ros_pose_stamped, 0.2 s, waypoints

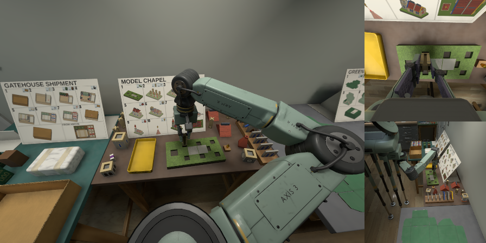R 591 -49 935, 0 0 -100, 5 -100 0, 21. Base. Head -5 43. Camera 239 -7 1346, 73 -7 -68, -9 -100 0
pose: {position: {x: 0.5906, y: -0.0493, z: 0.9347}, orientation: {x: -1.000, y: -0.025, z: 0.000, w: 0.002}}
gripper: {position: 0.0212}
base: {forward: 0.0000, left: 0.0000, turn_left: 0.000}
head: {pan: -0.089, tilt: 0.746}

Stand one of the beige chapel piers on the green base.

pose: {position: {x: 0.5903, y: -0.0491, z: 0.9306}, orientation: {x: -1.000, y: -0.025, z: 0.000, w: 0.002}}
gripper: {position: 0.0000}
base: {forward: -0.0004, left: -0.0003, turn_left: 0.000}
